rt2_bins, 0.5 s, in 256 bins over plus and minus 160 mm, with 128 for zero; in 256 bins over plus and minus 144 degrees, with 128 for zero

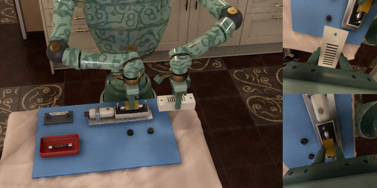R 412 -33 851, 1 -1 -100, -100 1 -1, 27. L 496 136 917, -1 -1 -100, -100 2 1, 56. Base. Camera 1635 -178 1949, -75 11 -65, 15 99 0

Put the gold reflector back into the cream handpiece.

0 128 128 124 128 128 128 202 128 128 128 128 128 128 138 128 128 128
